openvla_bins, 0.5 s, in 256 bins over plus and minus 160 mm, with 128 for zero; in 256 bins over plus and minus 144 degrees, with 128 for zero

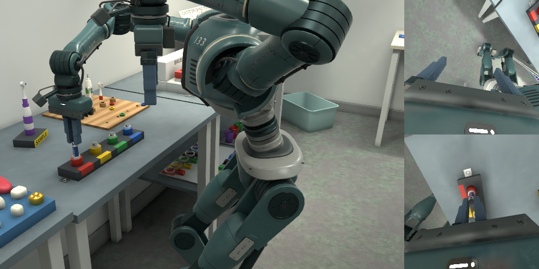R -345 12 1148, -2 92 40, -90 -19 39, 13. L -95 -88 800, -1 92 40, -8 -40 91, 110. Base. Camera 1381, 1 -92 -40

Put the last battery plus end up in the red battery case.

128 151 138 128 128 128 21 128 128 128 128 128 128 255 128 128 128
